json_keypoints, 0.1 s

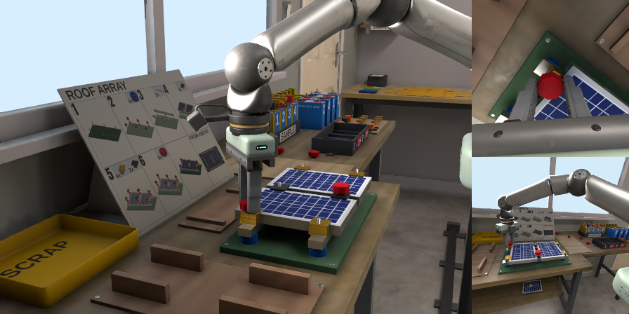R 556 -434 906, 0 0 -100, -75 -67 0, 31. Base. Camera 1302 -129 1197, -88 -39 -26, -40 92 -1
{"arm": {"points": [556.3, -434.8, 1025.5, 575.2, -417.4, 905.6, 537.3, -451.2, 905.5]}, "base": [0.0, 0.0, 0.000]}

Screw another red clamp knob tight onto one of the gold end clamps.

{"arm": {"points": [556.2, -434.8, 1025.4, 571.5, -420.8, 905.5, 540.7, -447.7, 905.4]}, "base": [0.2, -0.1, 0.000]}
